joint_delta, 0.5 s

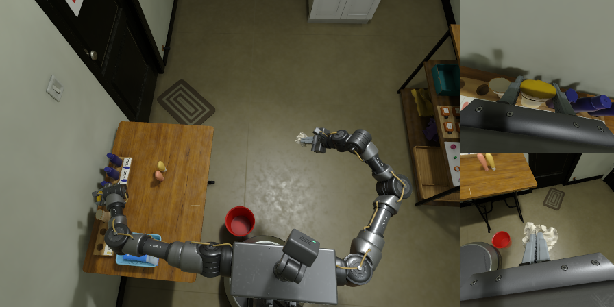R joints 83 34 -65 88 -66 3 -123, 646 -117 1017, 30 64 -71, 95 -17 24, 2. L joints 37 85 -55 68 -53 -46 -25, 338 910 863, -1 78 -62, 100 1 -1, 56. Torso joints 685. Base. Camera 37 122 2344, 36 8 -93, 8 -100 -5

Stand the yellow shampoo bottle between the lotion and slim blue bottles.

R500500500500500501499499 L477467481429586524450494 B500500500
